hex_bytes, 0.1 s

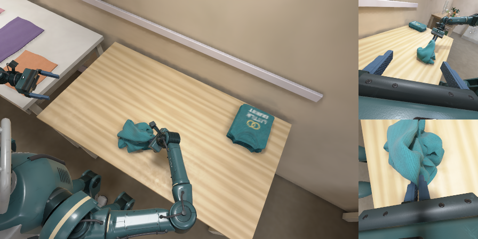R -106 954 376, -47 83 29, 53 0 85, 5. L -560 767 560, 96 25 -8, -8 0 -100, 110. Base. Camera 1844, 3 89 46, 100 -3 0

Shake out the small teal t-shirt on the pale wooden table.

8B87F376D7D4830823F04800800800800800800000800800800
